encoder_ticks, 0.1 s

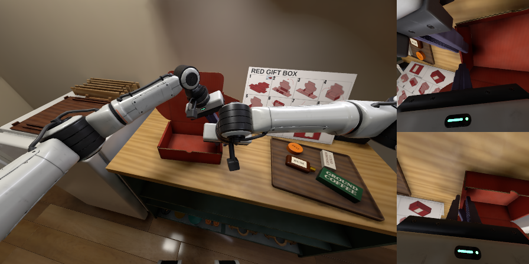R joints 90 29 -94 117 -124 90 -84, 495 -89 76, 54 -6 -84, 12 99 0, 19. L joints 77 8 -68 70 81 -77 51, 553 -90 90, 10 -48 -87, 12 87 -47, 0. Torso joints 284. Base. Head 0 43. Camera 148 1 459, 73 0 -68, 0 -100 0
3076,2373,981,3380,639,3071,1095,19,2926,2142,1275,2841,2975,1177,2631,0,284,0,0,2048,2047,2543

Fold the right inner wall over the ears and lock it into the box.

3113,2372,1025,3377,726,3106,1072,20,2911,2128,1248,2814,2956,1178,2626,0,283,0,0,2048,2047,2543
